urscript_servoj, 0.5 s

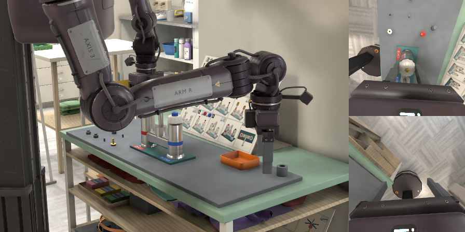R joints 12 -5 -26 87 7 -100 19, 477 -36 178, 0 0 -100, 0 -100 0, 110. L joints -12 110 -66 104 -11 5 46, 159 564 149, 0 0 -100, 77 63 0, 44. Torso joints 931. Base. Camera 335 -1282 608, -5 97 -25, 100 4 -2
servoj([0.2146, -0.0821, -0.4583, 1.5201, 0.1283, -1.7489, 0.3381]) # right
rq_move(0) # right
servoj([-0.2024, 1.9122, -1.1513, 1.8142, -0.1917, 0.0889, 0.8056]) # left
rq_move(153) # left
set_torso([0.931])
set_base([0.000, 0.000, 0.0000])

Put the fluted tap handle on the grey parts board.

servoj([0.2155, -0.0822, -0.4608, 1.5194, 0.1288, -1.7495, 0.3400]) # right
servoj([-0.1785, 2.0254, -1.2379, 1.8498, -0.1210, 0.1654, 0.8092]) # left
rq_move(181) # left
set_base([0.000, 0.000, -0.0002])
